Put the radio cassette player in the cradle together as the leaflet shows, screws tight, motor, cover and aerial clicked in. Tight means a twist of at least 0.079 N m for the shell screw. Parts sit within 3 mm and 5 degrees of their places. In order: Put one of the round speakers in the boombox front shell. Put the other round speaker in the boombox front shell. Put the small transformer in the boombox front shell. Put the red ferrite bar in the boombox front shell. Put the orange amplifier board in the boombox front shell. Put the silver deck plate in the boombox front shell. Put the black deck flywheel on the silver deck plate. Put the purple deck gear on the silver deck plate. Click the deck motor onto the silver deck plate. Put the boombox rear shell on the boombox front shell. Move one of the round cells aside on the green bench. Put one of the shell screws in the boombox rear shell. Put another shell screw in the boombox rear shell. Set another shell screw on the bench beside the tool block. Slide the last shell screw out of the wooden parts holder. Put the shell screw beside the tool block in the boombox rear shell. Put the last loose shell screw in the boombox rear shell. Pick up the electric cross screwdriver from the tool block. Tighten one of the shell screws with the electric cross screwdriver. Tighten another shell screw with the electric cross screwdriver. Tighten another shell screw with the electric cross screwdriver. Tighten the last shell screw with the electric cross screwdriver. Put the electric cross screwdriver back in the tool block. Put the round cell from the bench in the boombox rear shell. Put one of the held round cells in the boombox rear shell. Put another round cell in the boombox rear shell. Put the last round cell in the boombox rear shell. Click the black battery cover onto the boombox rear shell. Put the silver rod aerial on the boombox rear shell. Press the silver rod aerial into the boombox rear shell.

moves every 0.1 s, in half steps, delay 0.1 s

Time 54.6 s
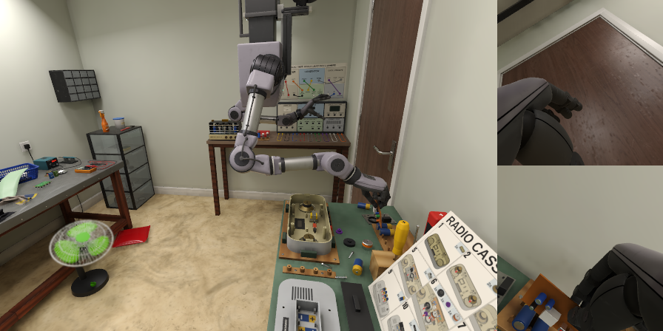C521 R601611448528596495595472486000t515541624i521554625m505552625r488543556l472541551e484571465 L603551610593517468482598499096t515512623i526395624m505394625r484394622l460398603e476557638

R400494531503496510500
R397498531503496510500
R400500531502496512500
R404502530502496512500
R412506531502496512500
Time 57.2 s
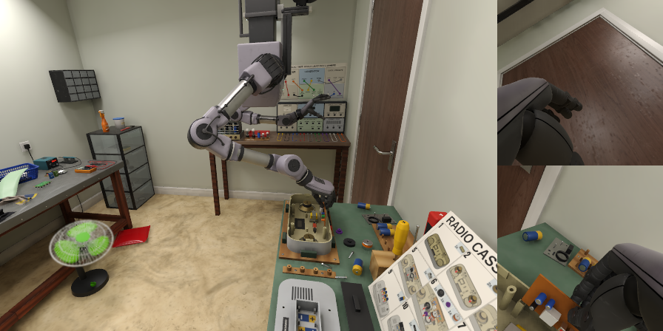C521 R564619460517598507598484494000t515541624i521554625m505552625r488543556l472541551e457546457 L603551610593517468482598499096t515512623i526395624m505394625r484394622l460398603e476557638

R499506498
R500508500
R500508500
hold
R500502500
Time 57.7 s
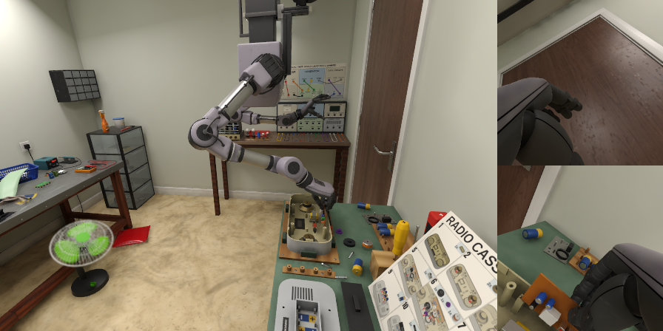C521 R564621460517598507598483494000t515541624i521554625m505552625r488543556l472541551e457547459 L603551610593517468482598499096t515512623i526395624m505394625r484394622l460398603e476557638

hold
hold
hold
R500506503494500502500
R502514506491500502500
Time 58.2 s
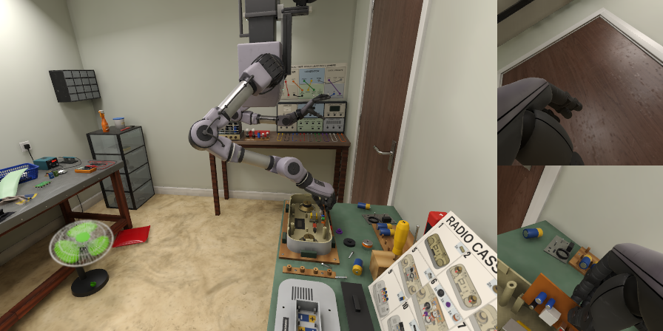C521 R564622460516599505599484494000t515541624i521554625m505552625r488543556l472541551e457549461 L603551610593517468482598499096t515512623i526395624m505394625r484394622l460398603e476557638

R502520509491500502500
R501522504493498501500
R501520502
R500518500
R500514500
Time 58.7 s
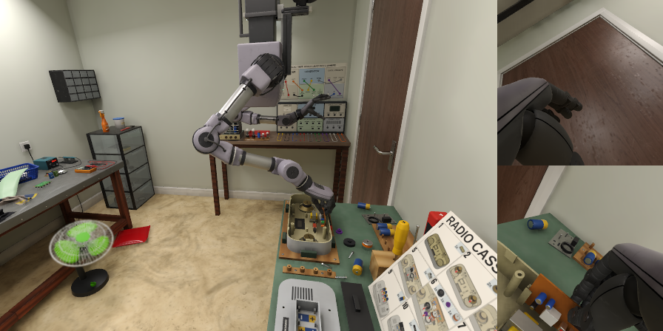C521 R564627461516599501599484495000t515541624i521554625m505552625r488543556l472541551e457555469 L603551610593517468482598499096t515512623i526395624m505394625r484394622l460398603e476557638

R500510500
hold
Ri499492496m500495498
hold
hold
Rt501507498i500496499m500498499
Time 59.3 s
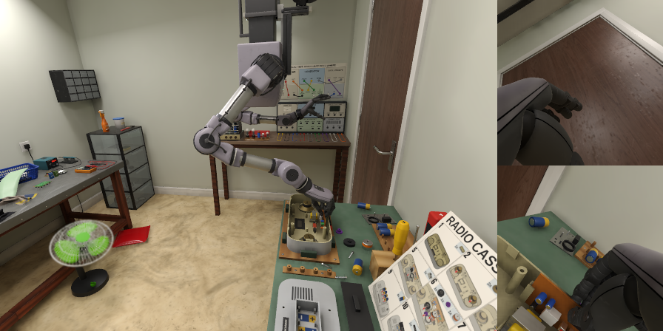C521 R564628461516599501599484495000t515540624i521555626m505553625r488543556l472541551e458556471 L603551610593517468482598499096t515512623i526395624m505394625r484394622l460398603e476557638

Rt500499500i500500501m500500499
Rm500501500
Ri500501500
Rt500499500i500501499m500501500
Ri500501499m500501500
Rt500498500i500502500m500502500
hold
Ri500501500
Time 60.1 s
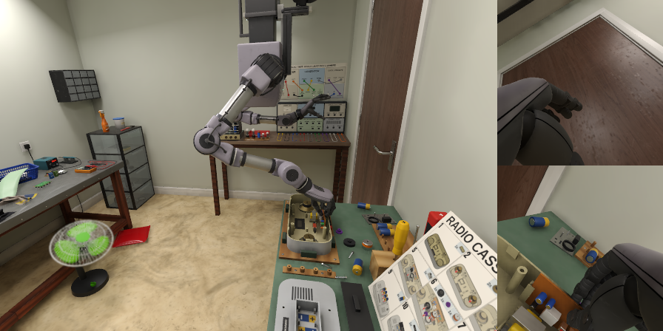C521 R564628461516599501599484495002t515538624i521557625m505554625r488543556l472541551e458556471 L603551610593517468482598499096t515512623i526395624m505394625r484394622l460398603e476557638

Ri500499500
Rm500502500
hold
hold
R500486500
R500468500t500499500i500501500m500502501
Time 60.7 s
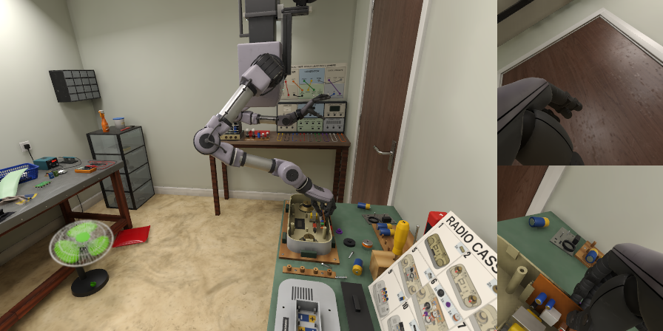C521 R564628461516599501599484495004t515537624i521557625m505556625r488543556l472541551e457556470 L603551610593517468482598499096t515512623i526395624m505394625r484394622l460398603e476557638

R498454504500492500500t500495500i500505500m500506501r500499503l500499503
R502446509497484500500t500491500i501509500m500509500r500499505l500499504
R514444514496474498500r500499505l500499504
R526448520496466498500r500499506l500499504
R536462517496462498500r500499505l500499504
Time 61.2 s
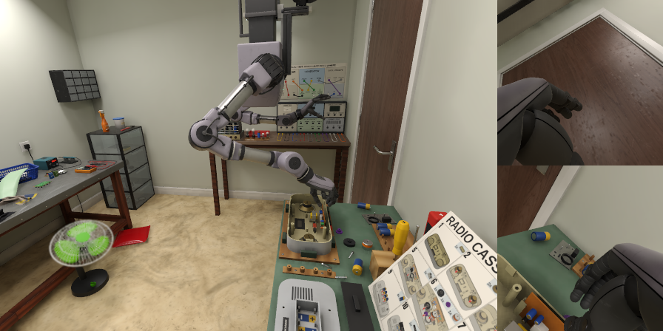C521 R566615464516599501598484510021t515529624i522565625m505565625r488541561l473539555e459545454 L603551610593517468482598499096t515512623i526395624m505394625r484394622l460398603e476557638

R543480509494462499500r500499504l500499503
R551494506494462499500l500499502
R559498507496462498500
R566498506496462498500
R568500505496462498500
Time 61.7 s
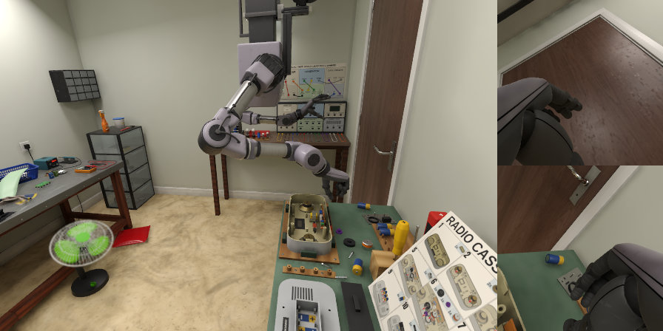C521 R579611466517599502589484544023t515528624i522566625m505566625r489540566l473538559e474551447 L603551610593517468482598499096t515512623i526395624m505394625r484394622l460398603e476557638

R569500507495462497500
R569502507495460497500
R566506506494460499500
R564510503494462499500
R565516502496462498500
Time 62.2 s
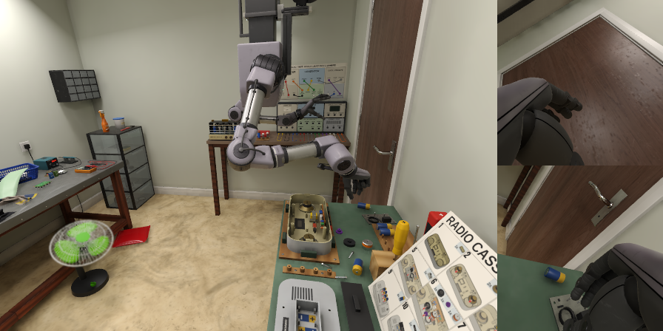C521 R596612467518598503570485570023t515528624i522566625m505566625r489540566l473538559e491565452 L603551610593517468482598499096t515512623i526395624m505394625r484394622l460398603e476557638

R563522499496462498500
R563528499493462498500
R560530498493464498500
R560536498494462499500
R560536496493462498500
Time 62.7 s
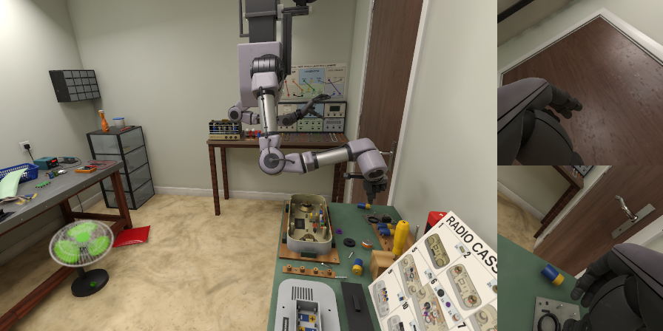C521 R612618467518598505541488590023t515528624i522566625m505566625r489540566l473538559e519575463 L603551610593517468482598499096t515512623i526395624m505394625r484394622l460398603e476557638

R559534497493462498500
R554534498493464498500
R547530498494470499500
R539524497494476499500
R526518497497482500500
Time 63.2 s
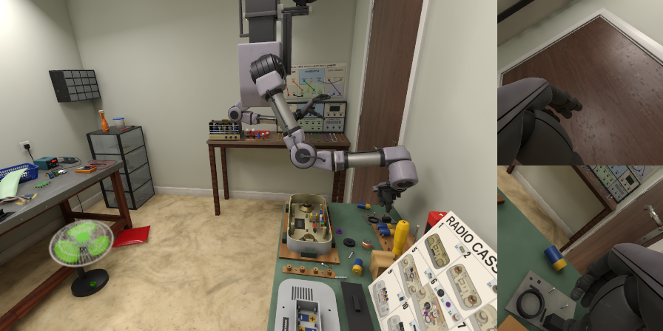C521 R628628466517598507507492599023t515528624i522566625m505566625r489540566l473538559e552570472 L603551610593516468482598499096t515512623i526395624m505394625r484394622l460398603e476557638

R514510499497490500500
hold
R500502500
R500502500500500500500
hold
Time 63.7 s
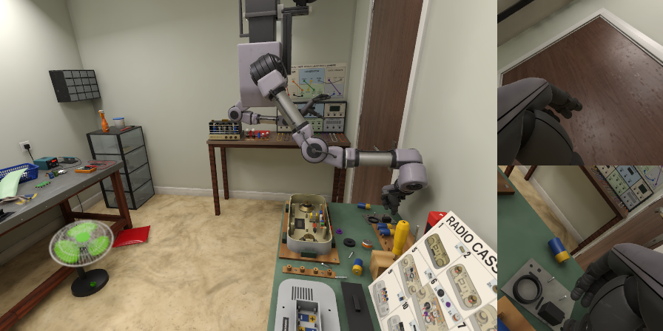C521 R631630466517598507500493600023t515528624i522566625m505566625r489540566l473538559e556568473 L603551610593517468482598499096t515512623i526395624m505394625r484394622l460398603e476557638

hold
hold
R494512502
R490526503
R487538503
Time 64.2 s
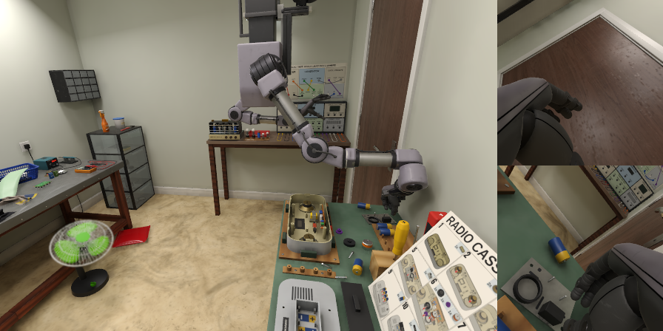C521 R631631466517598507500493600023t515528624i522566625m505566625r489540566l473538559e556568473 L603551610593517468482598499096t515512623i526395624m505394625r484394622l460398603e476557638

R490540503
R494534502
R498524501
R499512498
hold
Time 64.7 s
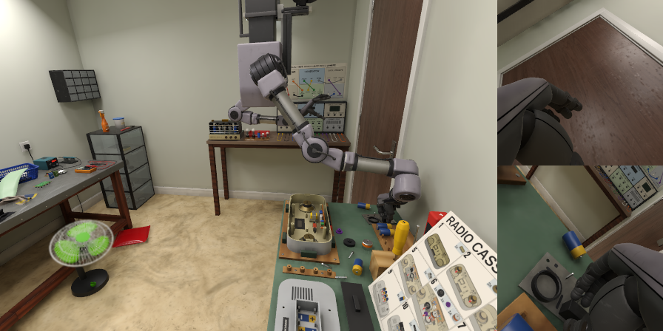C521 R629640467517598507500493600023t515528624i522566625m505566625r489540566l473538559e557568474 L603551610593517468482598499096t515512623i526395624m505394625r484394622l460398603e476557638

hold
Rt500501500i500499500m500499500
Rt500505500i500496500m500495500
hold
Rt500504500i500496500m500495500
Rt500504500i500496500m500495500
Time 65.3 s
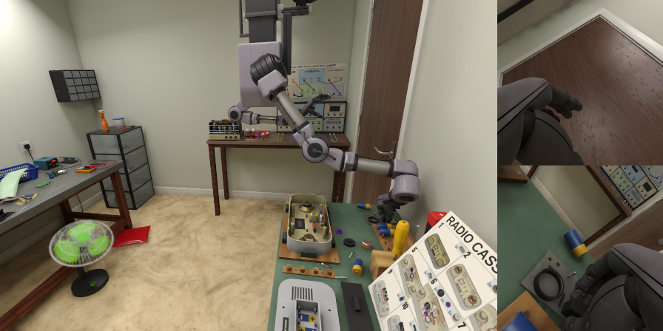C521 R629640467517598507500493600016t515532624i522563625m505562625r489540566l473538559e557568474 L603551610593517468482598499096t515512623i526395624m505394625r484394622l460398603e476557638

Rt500502500i500496500m500500499
Rt500501500i500499500m500499500
Rt501508497i500497498m500496498r500500499l500500499
Rt502516494i499493497m500492497r500500497l500500497
Rt502520493i499491497m500490496
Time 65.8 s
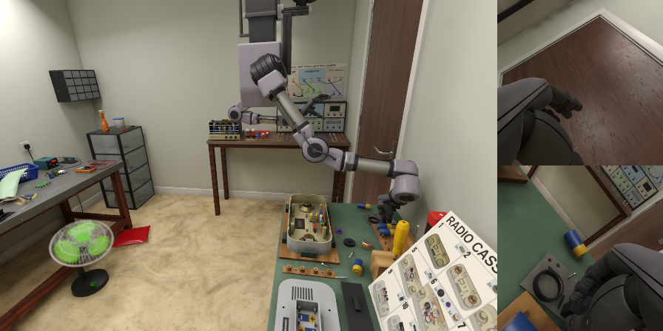C521 R628640467517598507500493600011t515534624i522560625m505560625r489540565l473538559e557568474 L603551610593517468482598499096t515512623i526395624m505394625r484394622l460398603e476557638

Rr500500497l500500498
Ri499491497r500500497l500500498
Rl500500498
Rr500500497l500500498
hold
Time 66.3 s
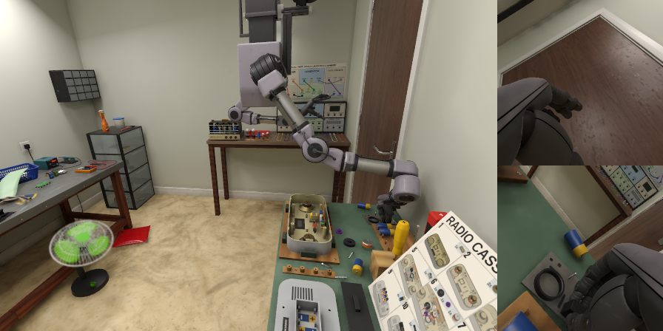C521 R628640467517598507500493600010t515535624i522560625m505559625r489540561l473538555e557568474 L603551610593517468482598499096t515512623i526395624m505394625r484394622l460398603e476557638

R500498500r500501497l500501498
R498486501
R491470502
R468452505r500501499l500501499
R446438509
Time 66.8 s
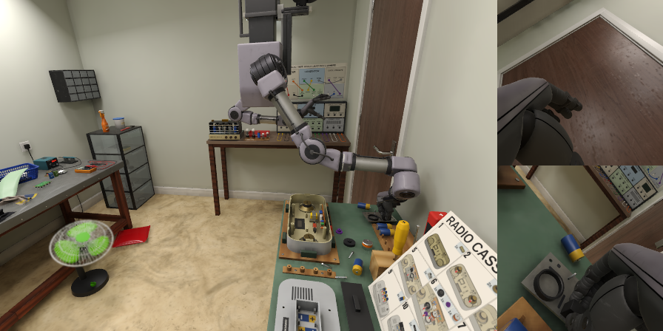C521 R626634467518598506500494600010t515535624i522560625m505559625r488541557l473539552e550571473 L603550610593516468482598499096t515512623i526395624m505394625r484394622l460398603e476557638

R437440511
R449450510r500501499l500501499
R467464506
R480478503
R490490503
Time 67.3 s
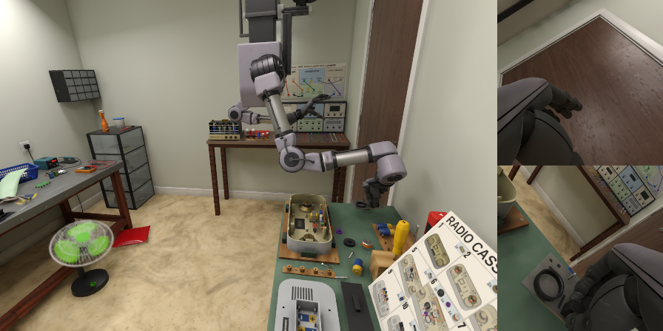C521 R615623469518598506500494600010t515535624i522560625m505559625r488543556l472540551e535576470 L603551610593517468482598499096t515512623i526395624m505394625r484394622l460398603e476557638

hold
hold
hold
B499500501
B495501508
B488503520
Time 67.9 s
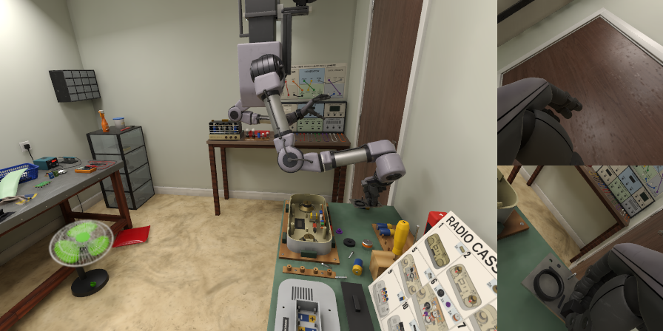C521 R614622471517598507499493600010t515535624i522560625m505559625r488543556l472540551e534576470 L602550611594516469482598499096t515512623i526395624m505394625r484394622l460398603e475557638

B479505535
B470507549
B463508560
B459508568
R499500498 B457508572
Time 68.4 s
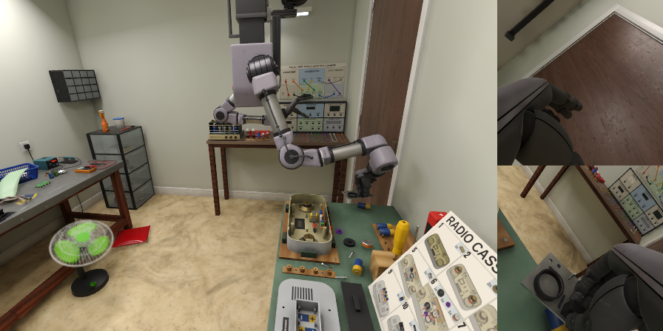C521 R613622493516598509484493598010t515535624i522560625m505559625r488543556l472540551e535576478 L580551630597517484483598496096t515512623i526395624m505394625r484394622l460398603e454557637

B455508575
B456508573
B459508568
B464508560
B471506549
